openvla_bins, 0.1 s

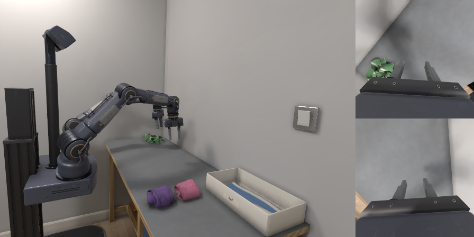R -19 118 1270, 7 98 16, 97 -10 20, 44. L -141 61 1566, 9 98 18, -37 20 -91, 55. Base. Camera 1231, 4 -99 -14

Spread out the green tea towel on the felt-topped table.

128 128 128 128 128 128 102 127 127 136 127 114 123 127 128 128 128
